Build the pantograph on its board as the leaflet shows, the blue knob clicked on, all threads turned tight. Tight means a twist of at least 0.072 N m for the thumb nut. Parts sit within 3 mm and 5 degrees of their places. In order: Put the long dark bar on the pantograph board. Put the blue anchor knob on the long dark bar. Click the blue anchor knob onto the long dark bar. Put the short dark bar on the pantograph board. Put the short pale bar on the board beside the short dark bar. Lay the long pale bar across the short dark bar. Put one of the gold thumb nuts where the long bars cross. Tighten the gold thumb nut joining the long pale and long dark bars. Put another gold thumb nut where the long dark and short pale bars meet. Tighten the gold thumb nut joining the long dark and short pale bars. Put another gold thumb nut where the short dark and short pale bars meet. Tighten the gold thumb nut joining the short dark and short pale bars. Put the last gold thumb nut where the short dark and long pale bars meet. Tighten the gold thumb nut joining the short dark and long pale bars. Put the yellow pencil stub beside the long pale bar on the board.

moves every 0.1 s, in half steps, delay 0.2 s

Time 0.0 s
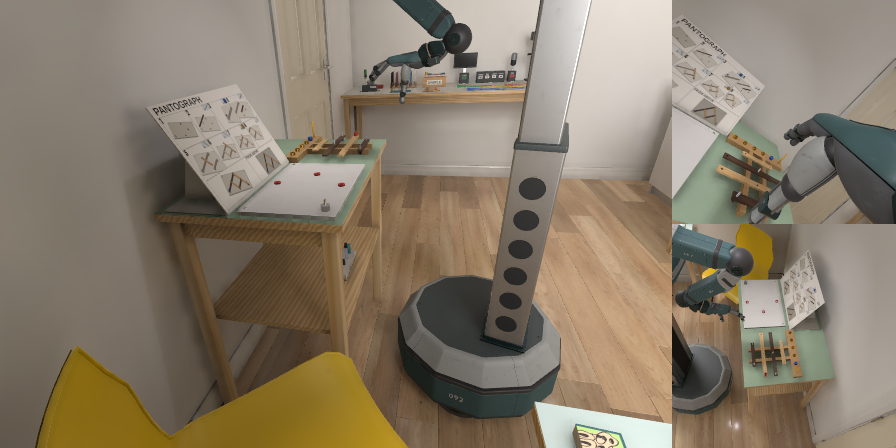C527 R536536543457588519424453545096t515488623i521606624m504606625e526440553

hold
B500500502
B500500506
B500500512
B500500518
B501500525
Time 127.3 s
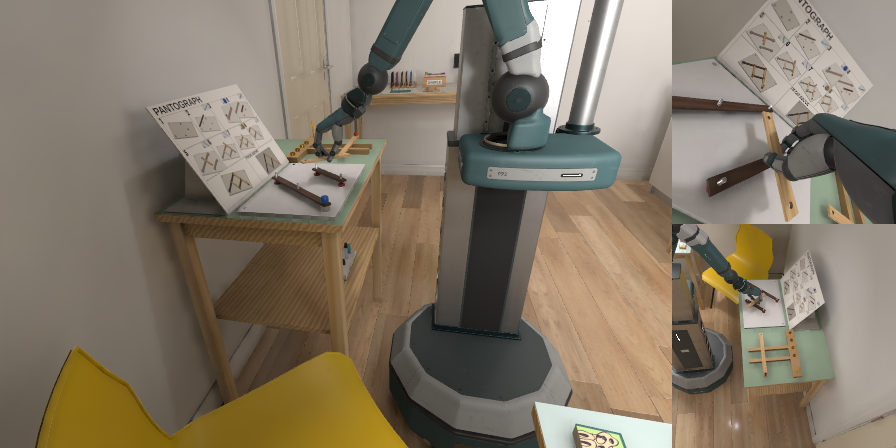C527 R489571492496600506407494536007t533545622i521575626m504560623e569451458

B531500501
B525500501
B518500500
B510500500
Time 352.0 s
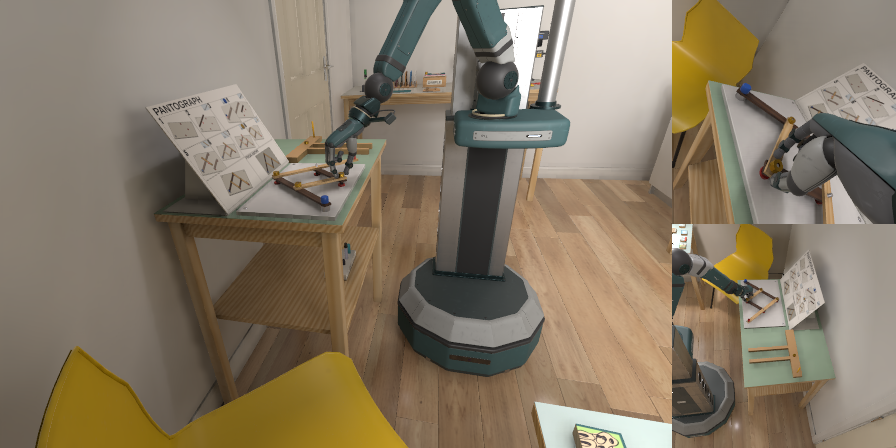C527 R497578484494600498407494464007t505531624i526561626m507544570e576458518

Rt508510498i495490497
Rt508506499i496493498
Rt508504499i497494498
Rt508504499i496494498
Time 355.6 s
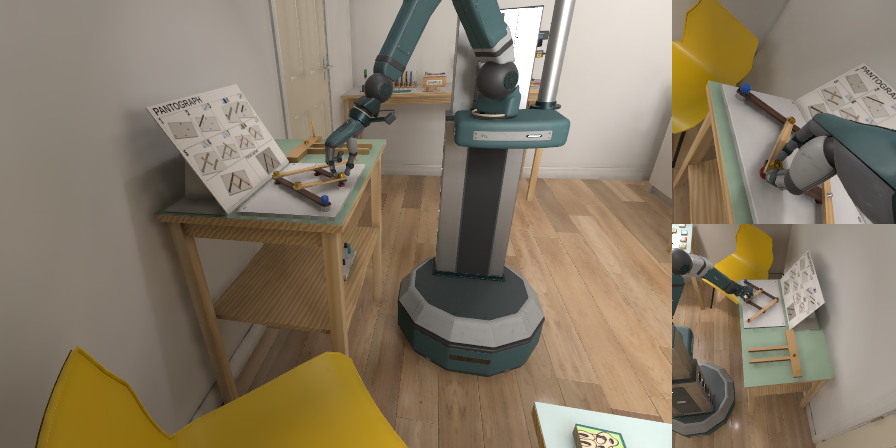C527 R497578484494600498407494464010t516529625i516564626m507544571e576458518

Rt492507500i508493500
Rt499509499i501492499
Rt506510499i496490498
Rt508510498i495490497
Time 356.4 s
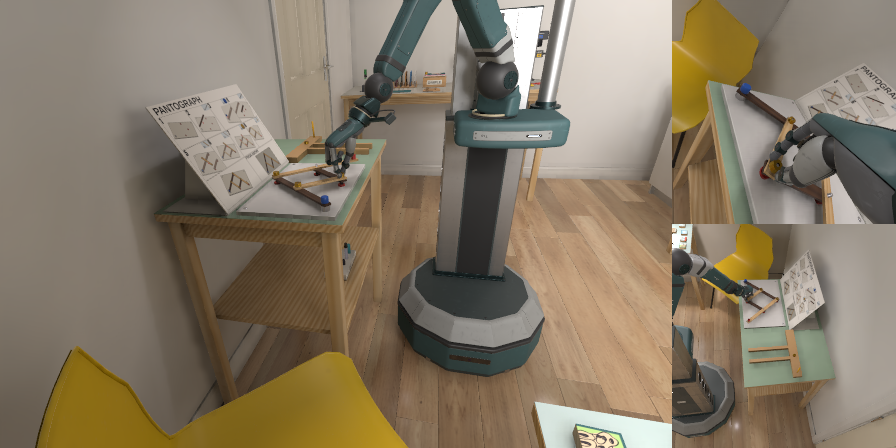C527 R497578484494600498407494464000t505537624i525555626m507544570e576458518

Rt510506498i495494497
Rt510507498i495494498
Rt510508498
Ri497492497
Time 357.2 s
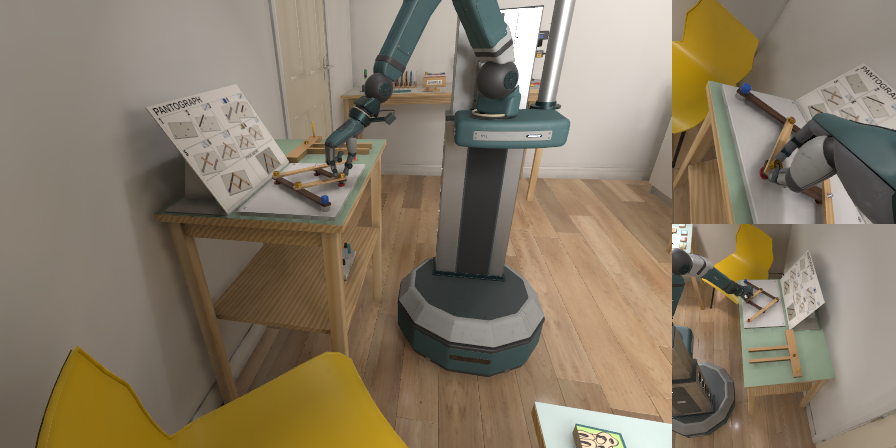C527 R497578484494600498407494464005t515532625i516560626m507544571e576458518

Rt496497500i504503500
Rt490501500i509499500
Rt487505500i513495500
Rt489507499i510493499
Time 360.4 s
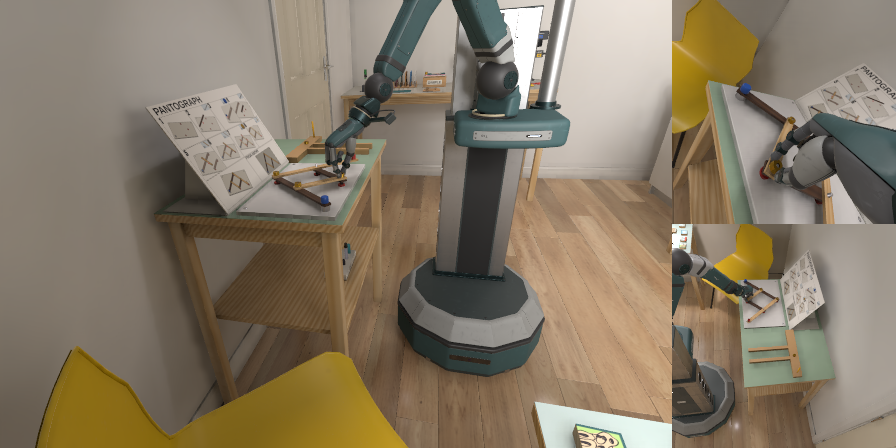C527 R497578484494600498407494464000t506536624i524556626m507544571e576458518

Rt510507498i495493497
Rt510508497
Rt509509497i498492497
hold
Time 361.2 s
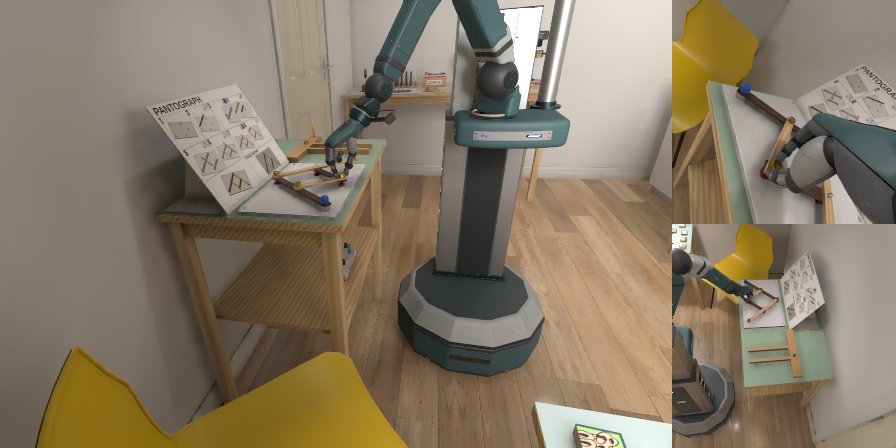C527 R497578484494600498407494464007t516531624i515561626m507544571e576458518

Rt489502500i510498500
Rt487506500i513495500
Rt490507500i509494500
Rt498508500i503493499
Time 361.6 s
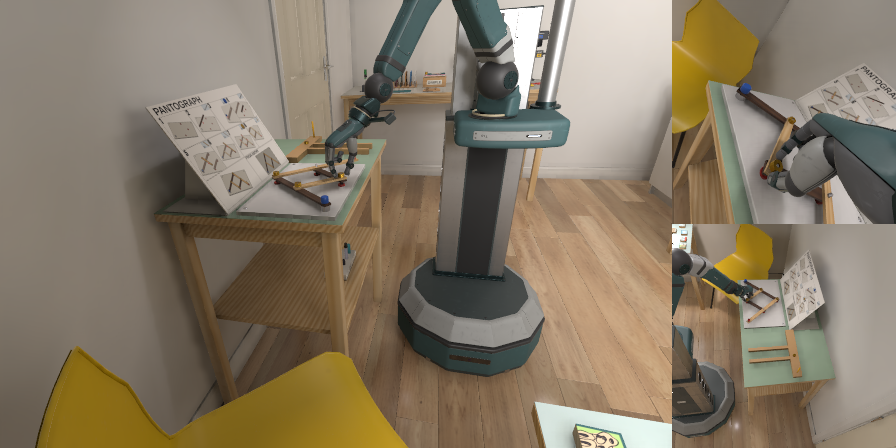C527 R497578484494600498407494464009t509529624i522563626m507544570e576458518

Rt505509499i497491498
Rt508510498i494490497
Rt508505499i495493498
Ri496494498
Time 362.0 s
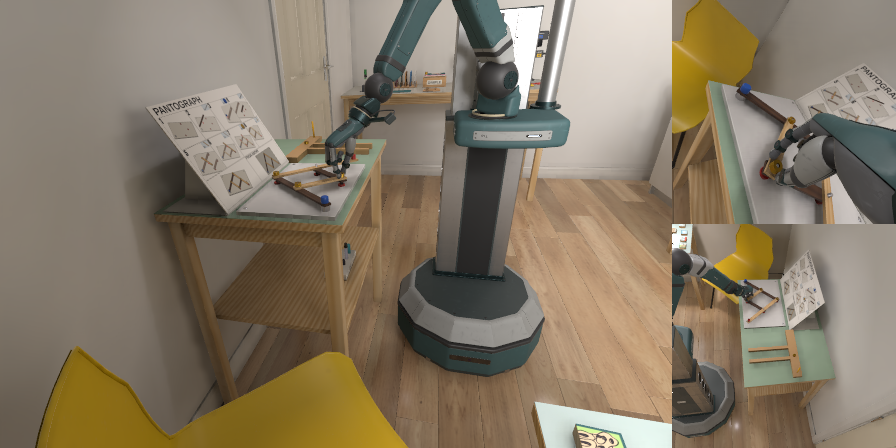C527 R497578484494600498407494464000t504537624i527555625m507544570e576458518

Rt508505499i497494498
Rt508505499i496495498
Rt509506498i495494497
Rt510506498i495494497
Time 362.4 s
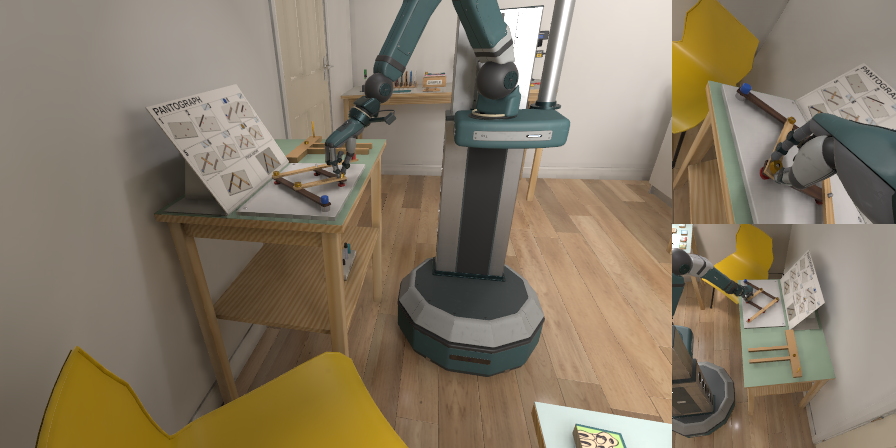C527 R497578484494600498407494464000t506536624i524556626m507544571e576458518

Rt511507498i496493497
Ri497493498
hold
Rt506499500i498502500
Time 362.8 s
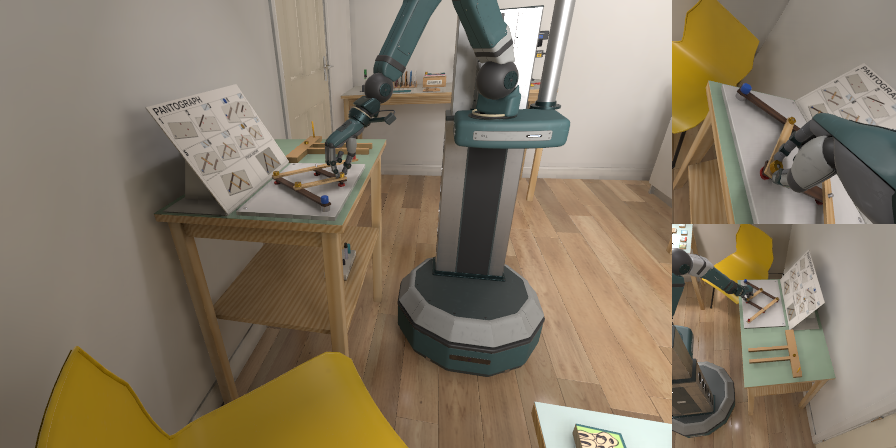C527 R497578483494600498407494463003t509533624i518558626m507544570e576458518

Rt505496500i498505500
Rt504495500i499505500
Rt498497500i503503500
Rt492500500i509500500
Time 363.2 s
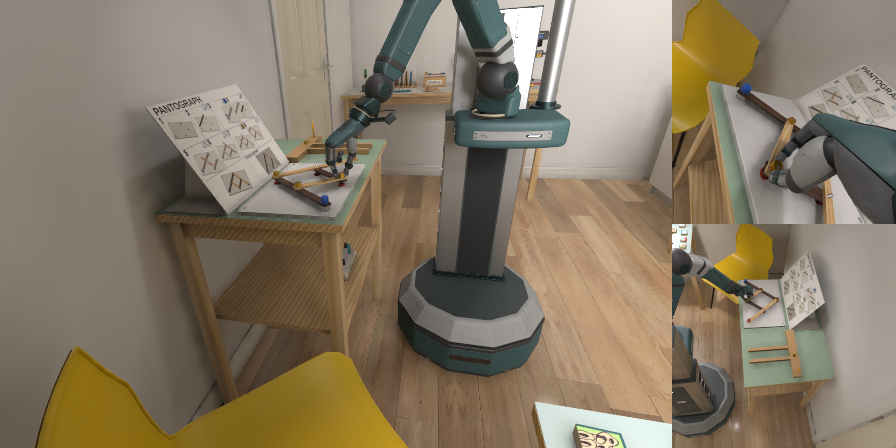C527 R497578484494600498407494463008t515530625i515562626m507544571e576458518

Rt488504500i512496500
Rt489507500i511494500
Rt495508499i505493499
Rt502509499i498492498
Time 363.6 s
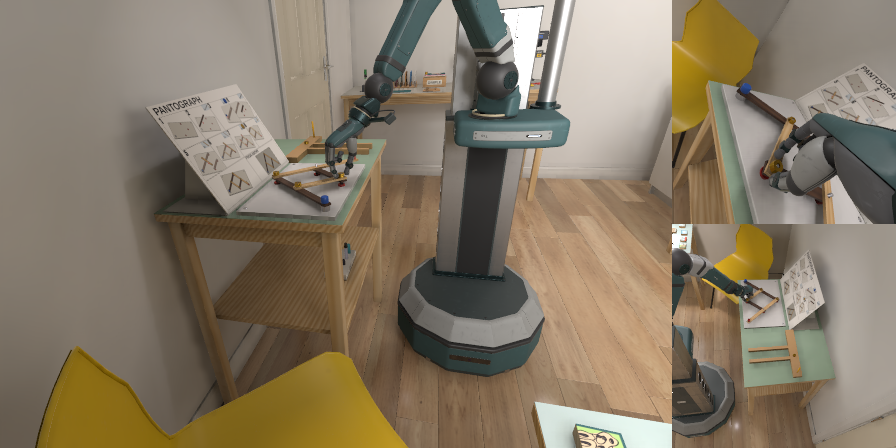C527 R497578484494600498407494464006t504531625i527561626m507544571e576458518

Rt507510499i494490498
Rt509506499
Ri497494499
Ri497494498
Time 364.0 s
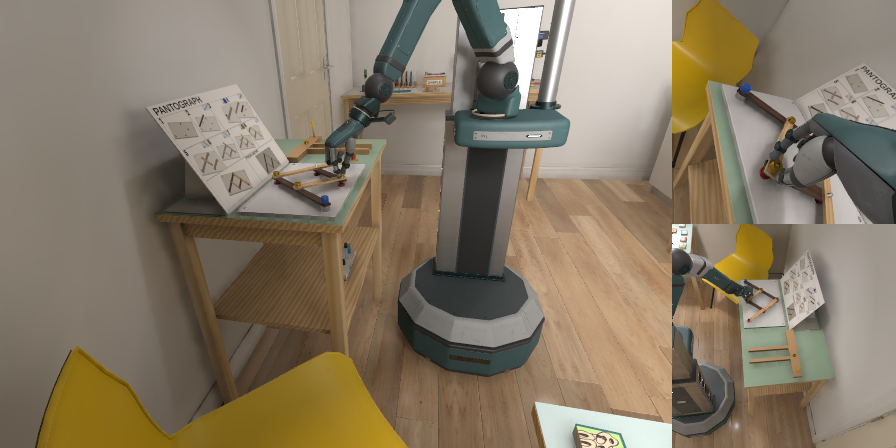C527 R497578484494600498407494464000t504537624i526555626m507544571e576458518

hold
Rt508506499i497495497
Rt508506499i497495497
Rt509506499i497495497
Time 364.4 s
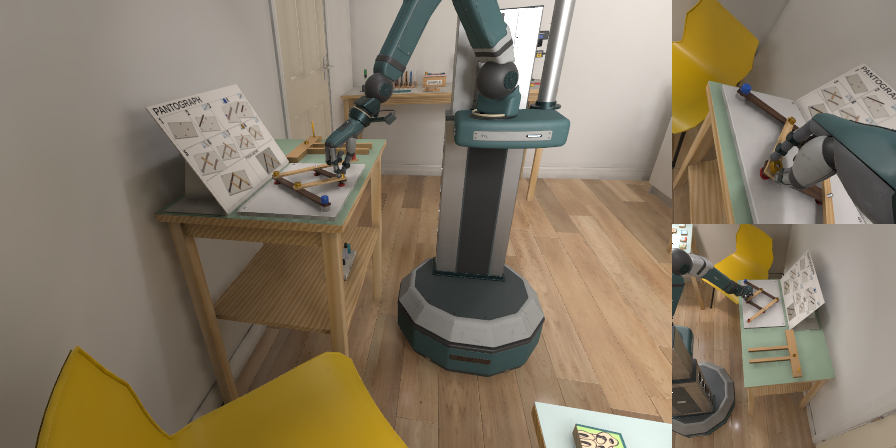C527 R497578483494600498407494463000t505536624i524555626m507544570e576458518

Ri497494498
Ri497494498
Rt507507498i498493497
Rt504503499i499496498
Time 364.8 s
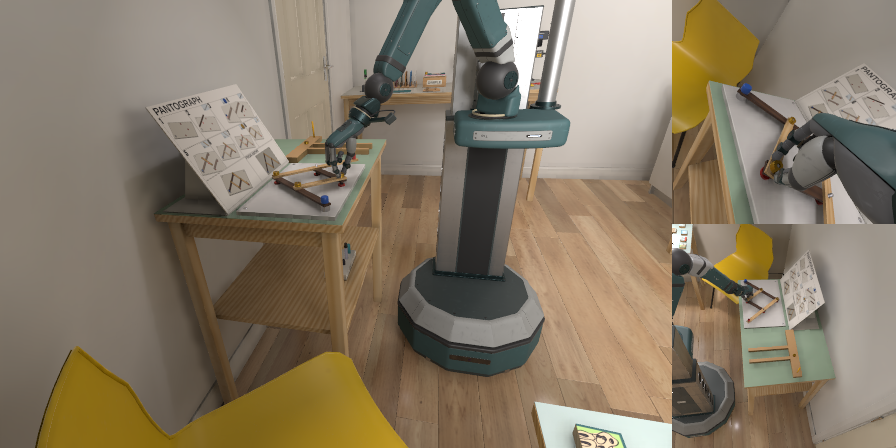C527 R497578483494600498407494463000t506535624i522557626m507544571e576458518

Rt502498500i502502499
Rt500495500i502505500
Rt502495500i501505500
Rt504495501i497505501
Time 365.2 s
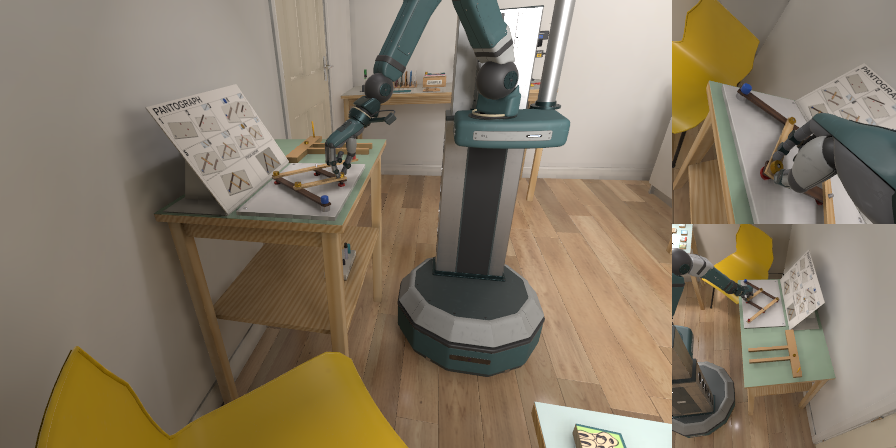C527 R497578483494600498407494463002t506534624i523558625m507544570e576458518

Rt507497500i494503500
Rt508498500i493502500
Rt499500500i501500500
Rt501500500i498501500m499500503
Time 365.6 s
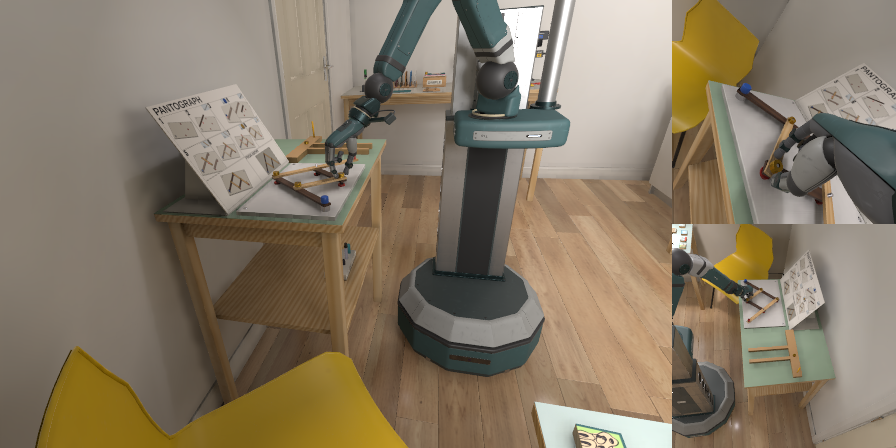C527 R497578484494600498407494464010t512528624i518564626m507544570e576458518

Rt502500501i498501500m499499504
Rt504503500i496499500
Rt502506500i498496500
Rt501506500i500494500
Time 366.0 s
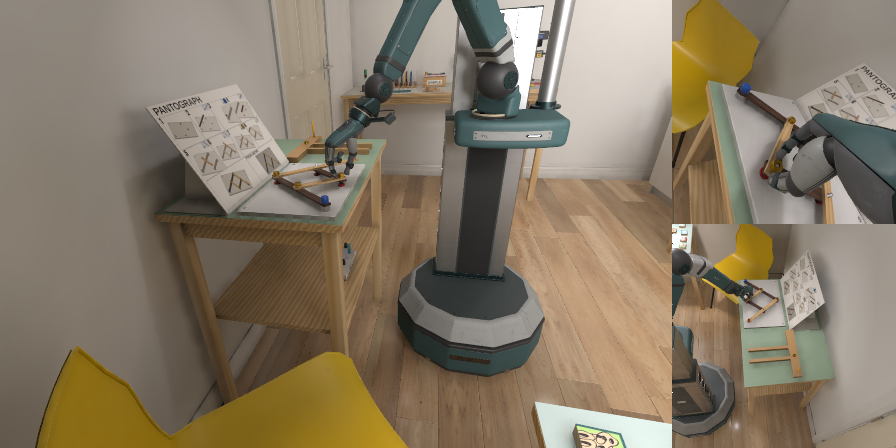C527 R497578484494600498407494464011t514528625i516565626m506543574e576458518

Rt500505500i500494500
Rt500499500
Rt501506498i501494498m500500499
Rt501512496i502488496m500500497
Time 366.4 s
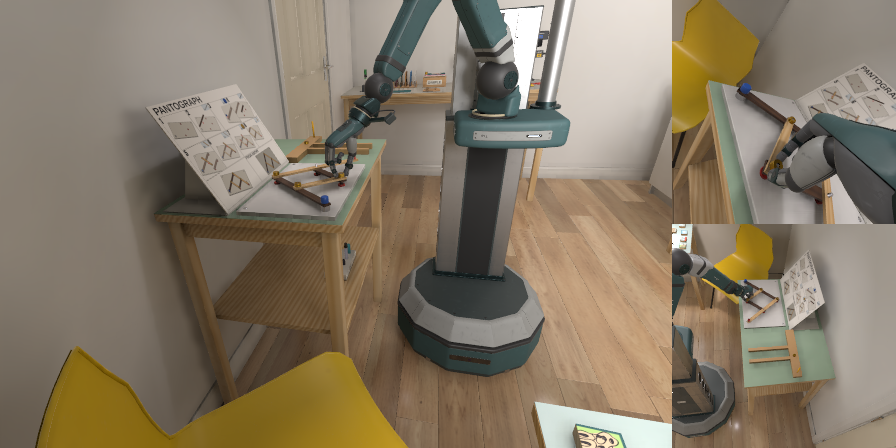C527 R497578484494600498407494464005t515532625i515561626m506543574e576458518

Rt502518494i503484494
Rm500500497
Ri503484494m500500497
R500500500m500500497
Rm500500497
hold
Rm500500497
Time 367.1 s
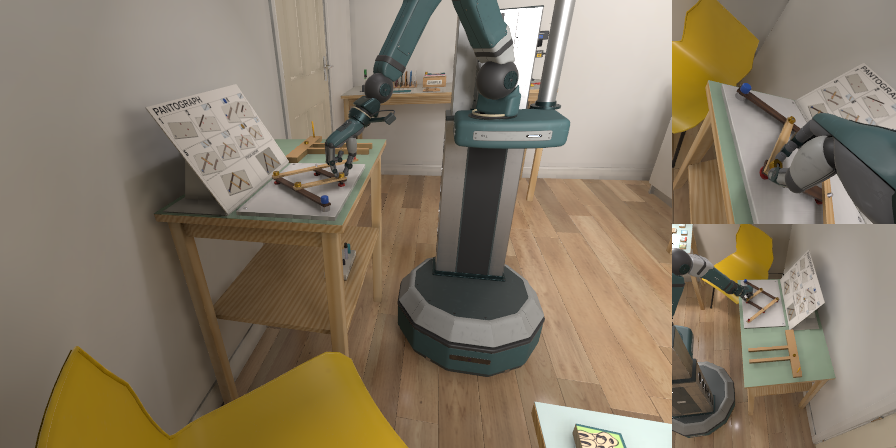C527 R497578484494600498407494464003t515533624i517559626m506543568e576458518

hold
hold
Rm500500497
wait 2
Rm500501498
hold
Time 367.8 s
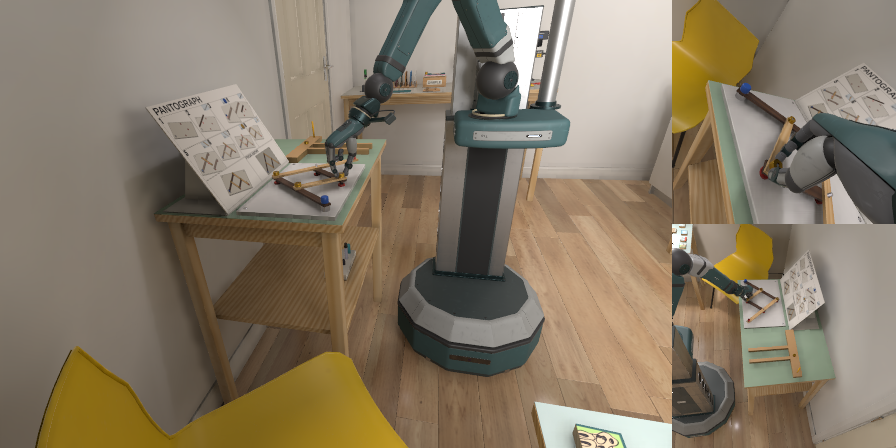C527 R497578484494600498407494464003t515533624i517559626m506544564e576458518

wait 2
Rt502513496i502488496m500500501
Rt500499500i500501500m500500502
Rt499495500i501505500m500500503
Rt495496500i503504500
Rt491500500i508500500m500499503
Rt489505500i511496500
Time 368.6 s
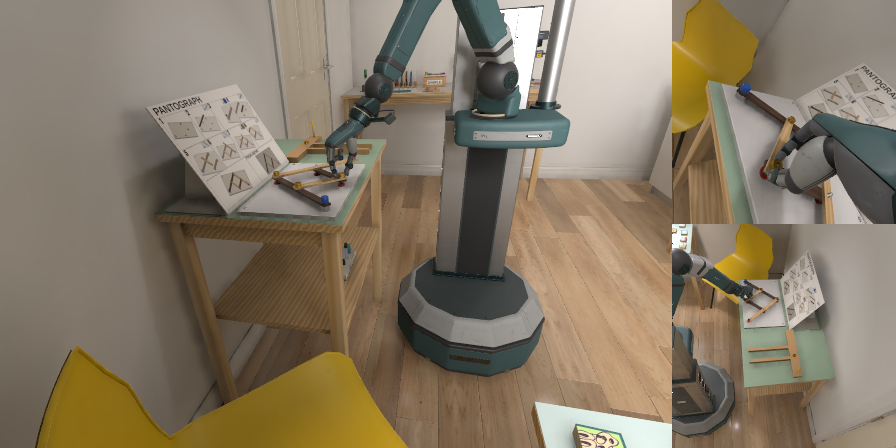C527 R497578484494600498407494464009t514530624i518563626m506545565e576458518

Rt490507500i509494500
Rt498509500i503492499m500500501
Rt506512499i496488497m500500501
Rt512515497i492484495
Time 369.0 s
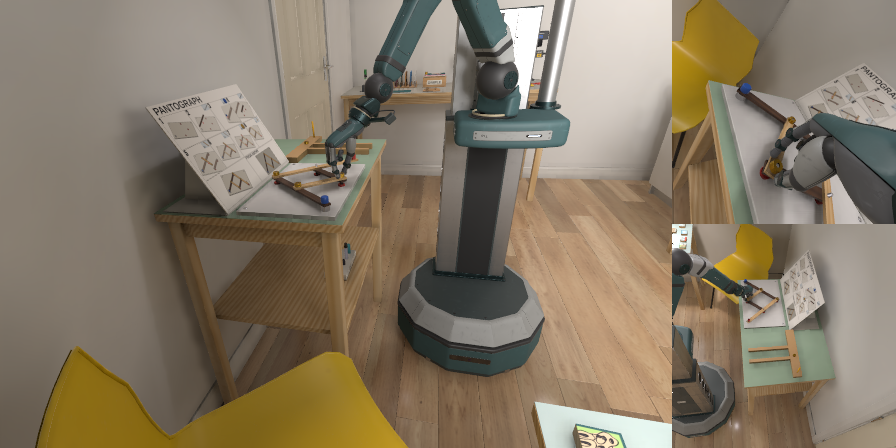C527 R497578484494600498407494464000t503535625i529558626m506544567e576458518

Rt515509498i494488496m500500501
Ri495489496
Rt514509497i495489495m500500501
Rt514511496i495488494
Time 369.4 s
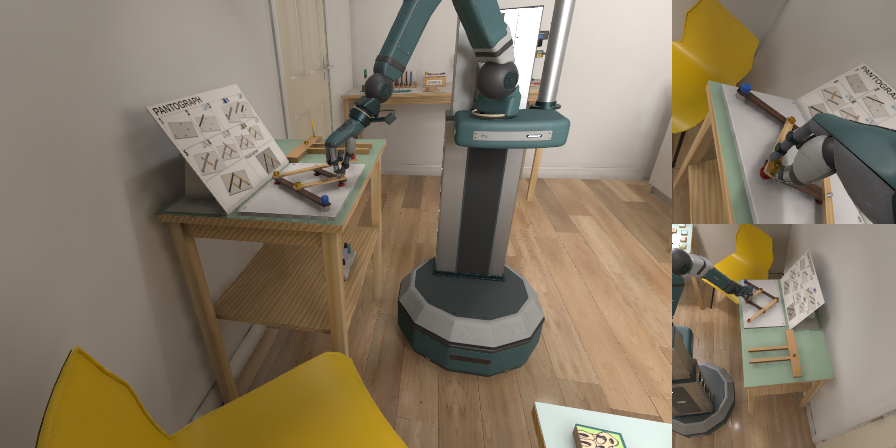C527 R497578484494600498407494464000t506537624i526554626m506544568e576458518

Rt514512496i495488494
Rt514514495i495487494
hold
Rt515516494
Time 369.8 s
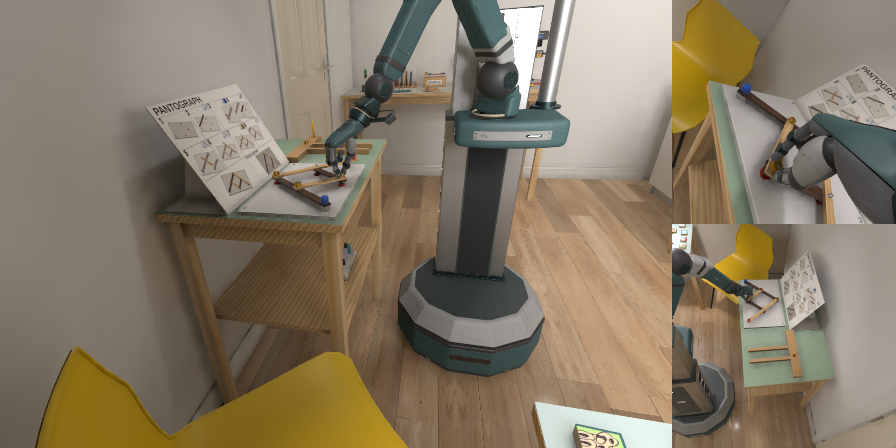C527 R497578483494600498407494463000t506536624i522556626m506544569e576458518

hold
Rt512499501i497503501
Rt512496501i496506501m500500501
Rt512495501i497507500
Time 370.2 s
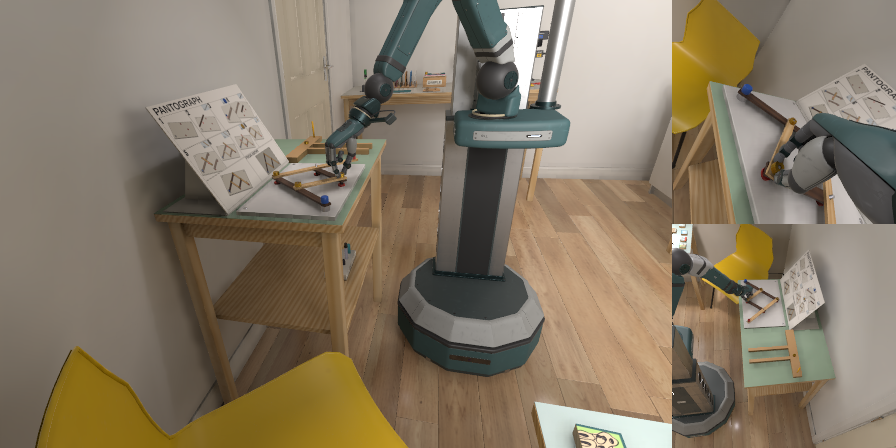C527 R497578483494600498407494463001t506534623i518557626m506544569e576458518

Rt502497499i500504499
Rt494499499i507501499
Rt487503500i511498500
Rt487506500i512494500
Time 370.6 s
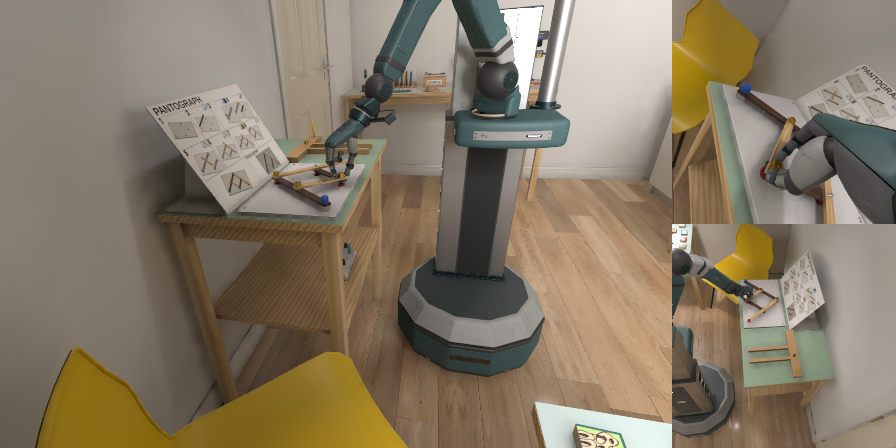C527 R497578484494600498407494464009t515529624i518563626m506544570e576458518

Rt493508500i507493500
Rt502511499i499489498
Rt510514498i493485496
Rt513515497i493484494
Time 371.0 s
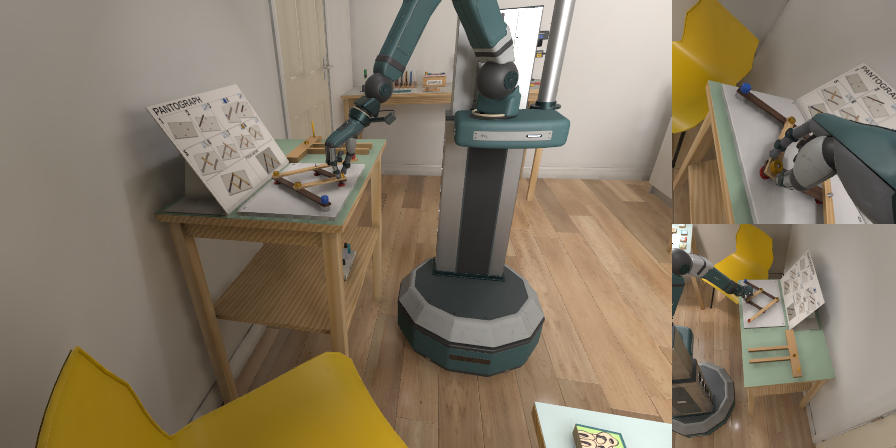C527 R497578484494600498407494464000t504536624i528556625m506544570e576458518

Rt514509499i495489496
Rt514510498i495489495
Rt513511497i493489495
Rt513512496i494487494
Rt513513495i494487494
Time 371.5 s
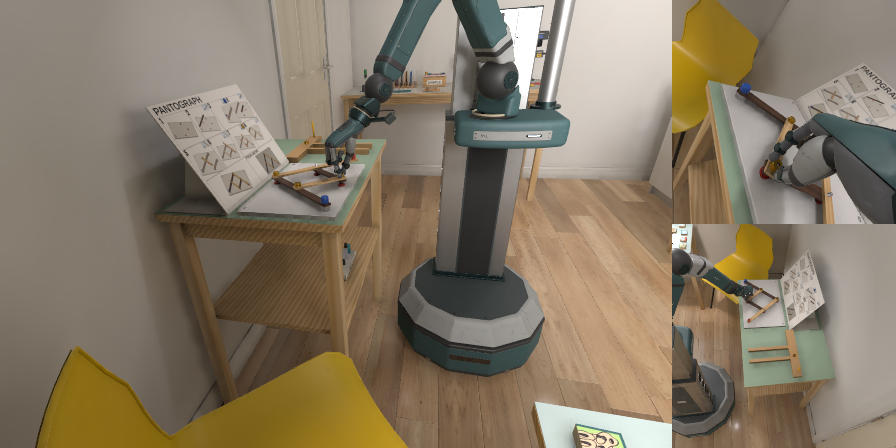C527 R497578484494600498407494464000t507537625i526555626m506544570e576458518

Rt514515494
Ri496486493
Rt514517494i498485494
hold
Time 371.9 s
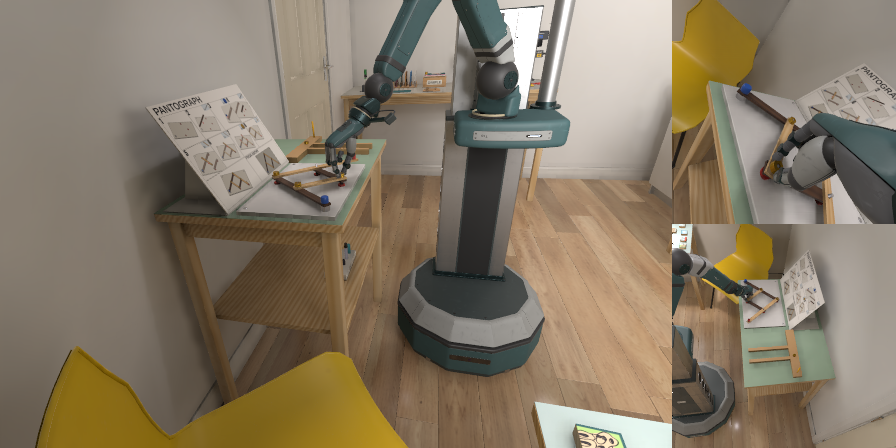C527 R497578483494600498407494463001t507534624i520557626m506544570e576458518

Rt510512496i499490496
Rt511502499i499500499
Rt511495500i498507500
hold
